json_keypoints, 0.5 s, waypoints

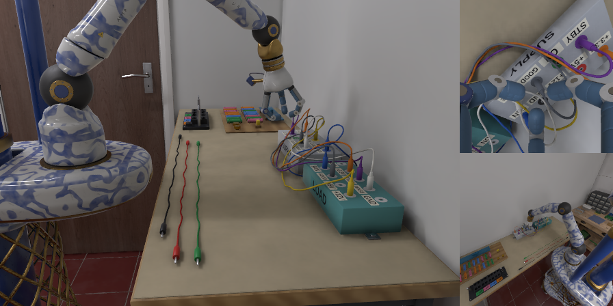R 607 172 985, 28 13 -95, 91 29 31, 27, tips 0 -22 132, 19 11 133, -18 11 133. Base. Camera 361 -862 1215, 8 95 -31, 100 -8 0
{"arm": {"points": [573.5, 156.2, 1099.2, 585.7, 164.9, 977.9, 628.2, 178.6, 992.2], "thumb": [0.0, -21.6, 132.5], "index": [18.7, 10.6, 132.9], "middle": [-18.4, 10.8, 133.1]}, "base": [0.0, 0.0, 0.000]}

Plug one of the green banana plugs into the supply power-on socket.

{"arm": {"points": [467.7, 235.2, 1128.1, 467.4, 244.4, 1006.1, 512.7, 233.3, 1014.3], "thumb": [0.0, -21.8, 132.5], "index": [19.0, 10.9, 132.9], "middle": [-18.7, 11.1, 133.0]}}
